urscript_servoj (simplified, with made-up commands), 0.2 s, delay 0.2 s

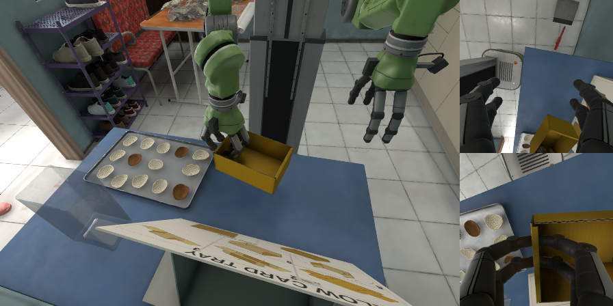R joints -17 -10 33 85 127 138 70, 438 -95 114, 0 -1 -100, 28 96 -1, 2, tips 18 -9 129, 18 9 130, -18 9 129, -18 -9 130. L joints 6 -49 76 88 114 155 -63, 357 226 216, 0 0 -100, 99 15 0, 120, tips 19 68 146, 18 -68 147, -18 -68 147, -18 68 146. Torso joints 806. Base. Camera 838 43 555, -65 -21 -73, -26 96 -5
right: servoj([-0.2881, -0.1788, 0.5806, 1.4856, 2.2128, 2.4122, 1.2213])
right: rq_move(252)
right: set_thumb([0.018, -0.009, 0.129])
right: set_index([0.018, 0.009, 0.130])
right: set_middle([-0.018, 0.009, 0.129])
right: set_ring([-0.018, -0.009, 0.130])
left: servoj([0.1073, -0.8487, 1.3338, 1.5331, 1.9945, 2.6998, -1.1020])
left: rq_move(13)
left: set_thumb([0.019, 0.068, 0.146])
left: set_index([0.018, -0.068, 0.147])
left: set_middle([-0.018, -0.068, 0.147])
left: set_ring([-0.018, 0.068, 0.146])
set_torso([0.806])
set_base([0.000, 0.000, 0.0000])

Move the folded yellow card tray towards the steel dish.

right: servoj([-0.2980, -0.1804, 0.5832, 1.4875, 2.2081, 2.4177, 1.2267])
right: rq_move(255)
right: set_thumb([0.018, 0.000, 0.123])
right: set_index([0.018, -0.009, 0.118])
right: set_middle([-0.018, -0.007, 0.118])
right: set_ring([-0.018, 0.010, 0.117])
left: servoj([0.1236, -0.8537, 1.3321, 1.5394, 2.0025, 2.6954, -1.1123])
left: rq_move(12)
left: set_index([0.018, -0.067, 0.147])
left: set_middle([-0.018, -0.068, 0.146])
set_base([0.024, -0.062, 0.0008])
